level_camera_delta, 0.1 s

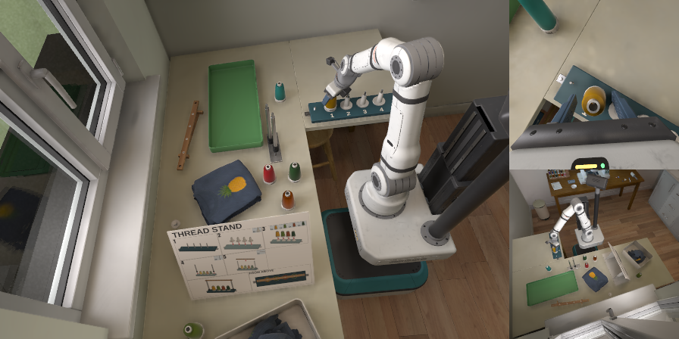R 204 1029 943, -21 94 25, 77 1 63, 66. Base. Camera 1907, -9 85 51, 99 11 0

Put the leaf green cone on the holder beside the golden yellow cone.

R500492498500500500500 B500500500
